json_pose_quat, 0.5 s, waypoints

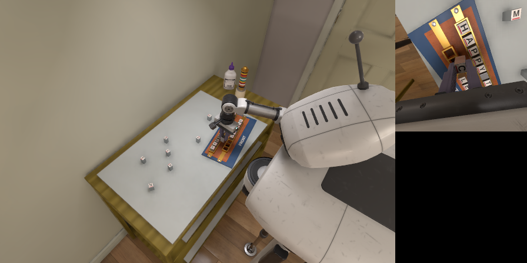R 529 -216 99, 1 0 -100, 100 -5 1, 19. Base. Camera 198 422 967, 40 -51 -76, -78 -63 1
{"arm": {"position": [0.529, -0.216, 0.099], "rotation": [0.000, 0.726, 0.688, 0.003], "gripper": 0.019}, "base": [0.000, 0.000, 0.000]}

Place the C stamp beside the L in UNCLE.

{"arm": {"position": [0.511, -0.258, 0.087], "rotation": [0.000, 0.643, 0.766, 0.003], "gripper": 0.000}}
